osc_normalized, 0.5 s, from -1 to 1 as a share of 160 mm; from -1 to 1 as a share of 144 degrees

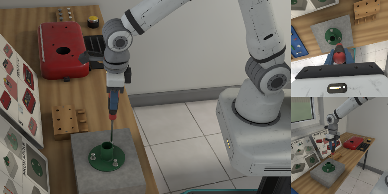R 545 97 266, 2 0 -100, 1 -100 0, 31. Base. Camera 573 1061 1065, -10 -77 -63, -100 6 7

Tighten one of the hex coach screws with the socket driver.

[0.015, 0.018, -0.003, 0.002, 0.003, -0.438, 1.00, 0.000, 0.000, 0.000]
